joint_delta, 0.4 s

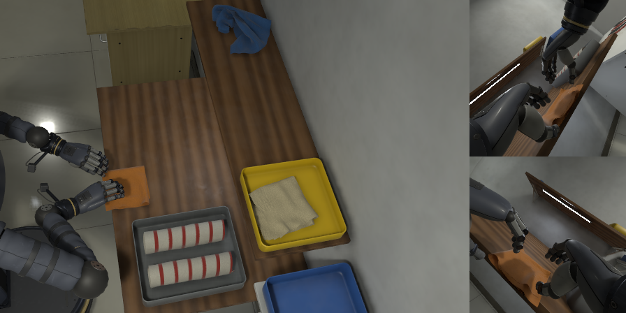R joints 63 26 -126 123 -36 -89 112, 413 -3 922, 60 23 -77, 72 27 64, 54, tips 15 14 124, 21 82 125, 4 83 125, -12 83 121, -27 85 109. L joints -28 30 -21 125 10 -9 -8, 379 98 900, 62 -27 -74, -54 53 -65, 49, tips 14 -15 124, 21 -79 125, 4 -79 125, -13 -80 122, -27 -81 109. Torso joints 776. Base. Camera 442 -819 2424, 23 50 -84, 96 -24 12

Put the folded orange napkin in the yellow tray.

R419503509460400506489498t500500500i500498500m500499500r500499500l500498500 L509505512445559580555502t500501500i500499500m500499500r500500500l500499500 B500500500
